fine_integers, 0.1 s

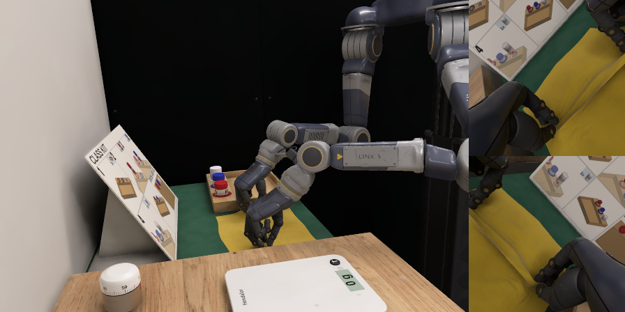R 509 -5 15, 1 1 -100, 97 24 1, 0, tips 15 32 124, 24 44 124, 6 46 124, -10 40 59, -21 39 54. L 514 176 14, 1 0 -100, -96 28 -1, 0, tips 14 -39 123, 24 -47 125, 6 -55 122, -10 -40 58, -21 -40 53. Base. Camera 681 945 422, -14 -96 -24, -99 16 -7
50936,-498,1502,19322,24752,151,0,1499,3210,12392,2371,4441,12366,563,4615,12392,-967,4002,5943,-2095,3906,5401,51400,17634,1424,-18834,25078,-157,0,1407,-3865,12312,2438,-4716,12467,602,-5482,12216,-994,-4011,5794,-2135,-4031,5255,0,0,0

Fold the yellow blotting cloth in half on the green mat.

50997,-566,1440,19321,24747,140,0,1696,5009,11891,2127,3969,12142,545,3927,12065,-975,4014,5809,-2095,4006,5201,51415,17653,1449,-18832,25077,-154,0,1703,-5226,11812,2092,-3875,12179,593,-5384,12160,-1033,-4092,5747,-2095,-4048,5188,-8,-1,0
